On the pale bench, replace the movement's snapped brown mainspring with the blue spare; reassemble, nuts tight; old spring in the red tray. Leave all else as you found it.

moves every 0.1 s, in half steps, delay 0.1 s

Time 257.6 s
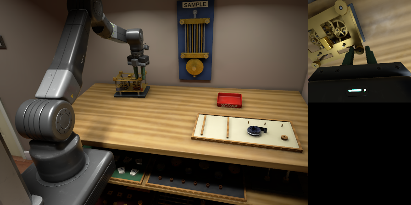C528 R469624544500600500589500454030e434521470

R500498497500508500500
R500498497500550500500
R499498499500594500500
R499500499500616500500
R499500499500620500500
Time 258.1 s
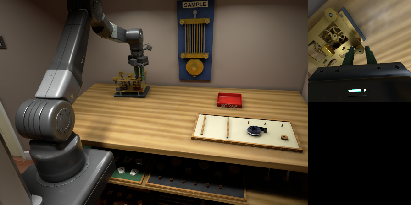C528 R469624544500600500558500419030e434521470

R500498497500622500500
R500498497500622500500
R500498497500620500500
R500498497500620500500
R500498497500622500500
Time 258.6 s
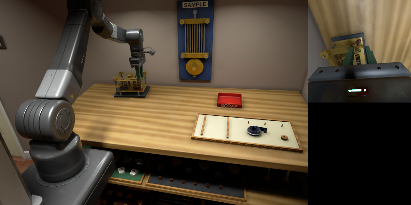C528 R469624544500600500452500412030e434521470

R499498499500622500500
R499498499500620500500
R499498499500620500500
R500498497500620500500
R500498497500620500500
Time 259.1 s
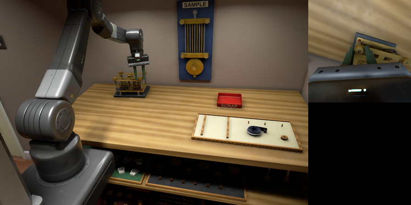C528 R469624544500600500400500505030e434521470

R500498497500620500500
R499498499500622500500
R499498499500622500500
R499500499500620500500
R500500497500620500500
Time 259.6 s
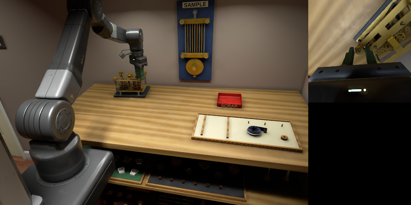C528 R469624544500600500461500592030e434521470

R500498497500620500500
R500498497500620500500
R500498500501614499500
R500498500501572499500
R499498499500526500500
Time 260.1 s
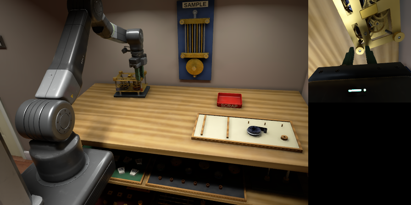C528 R469624544500600500561500579030e434521470

hold
hold
R500498497500500500470
hold
hold
hold
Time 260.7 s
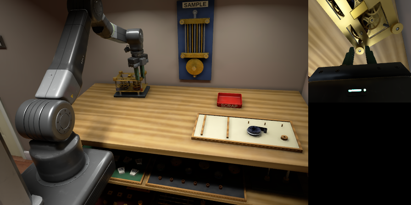C528 R469624544500600500565500576023e434521470

R500500497500490500500
R500498497500450500500
R499498499500406500500
R499498499500384500500
R499498499500380500500
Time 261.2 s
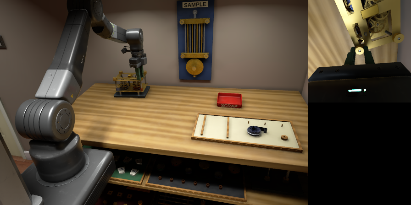C528 R469624544500600500524500597023e434521470

R499498499500378500500
R500498497500378500500
R500498497500380500500
R500498497500380500500
R499498499500380500500
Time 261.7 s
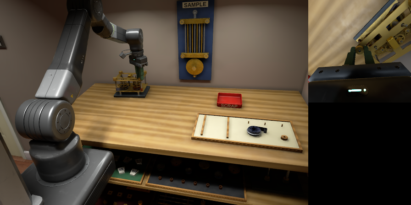C528 R469624544500600500423500564023e434521470

R499498499500380500500
R499498499500378500500
R499498499500378500500
R499498499500380500500
R499498499500380500500
